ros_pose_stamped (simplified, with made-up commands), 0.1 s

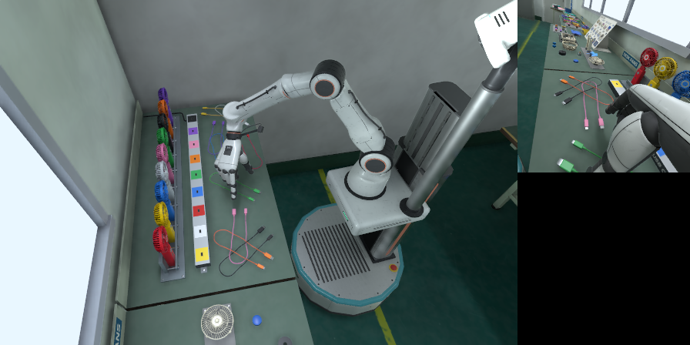R 557 -141 92, -19 24 -95, 65 76 6, 97, tips 21 -16 175, 22 143 178, 9 62 105, -14 57 94, -30 56 85. Base. Camera 675 661 1137, -15 -62 -77, -97 24 -1
pose: {position: {x: 0.5573, y: -0.1409, z: 0.0922}, orientation: {x: -0.338, y: -0.928, z: -0.079, w: 0.132}}
gripper: {position: 0.0970}
thumb: {thumb_x: 0.0214, thumb_y: -0.0158, thumb_z: 0.1752}
index: {index_x: 0.0218, index_y: 0.1431, index_z: 0.1779}
middle: {middle_x: 0.0086, middle_y: 0.0620, middle_z: 0.1054}
ring: {ring_x: -0.0137, ring_y: 0.0566, ring_z: 0.0938}
little: {little_x: -0.0304, little_y: 0.0556, little_z: 0.0846}
base: {forward: 0.0000, left: 0.0000, turn_left: 0.000}

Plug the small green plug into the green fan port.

pose: {position: {x: 0.5517, y: -0.1329, z: 0.0919}, orientation: {x: -0.303, y: -0.938, z: -0.078, w: 0.147}}
gripper: {position: 0.0973}
thumb: {thumb_x: 0.0212, thumb_y: -0.0155, thumb_z: 0.1753}
index: {index_x: 0.0217, index_y: 0.1484, index_z: 0.1759}
middle: {middle_x: 0.0085, middle_y: 0.0615, middle_z: 0.1059}
little: {little_x: -0.0301, little_y: 0.0557, little_z: 0.0845}
